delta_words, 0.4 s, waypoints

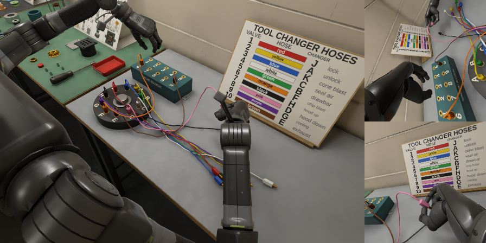R 139 533 554, -38 62 69, 82 -11 56, 4, tips 18 33 106, 18 59 107, 6 45 62, -10 42 56, -22 42 51. L -124 453 819, 17 94 29, -93 5 37, 26, tips 15 -26 124, 24 -67 125, 6 -68 125, -10 -40 66, -21 -40 59. Base. Camera 645, 0 73 68, 100 0 0

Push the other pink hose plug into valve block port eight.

R left 40 up 22 away 46 tipaway 14 cw 5 tipleft 10 close 4t501508496i502493497m500500500r500500500l500500500 L right 39 up 25 near 47 tipaway 1 cw 18 tipleft 1 close 1t500500500i500500500m500500500r500500499l500501501 B500500500
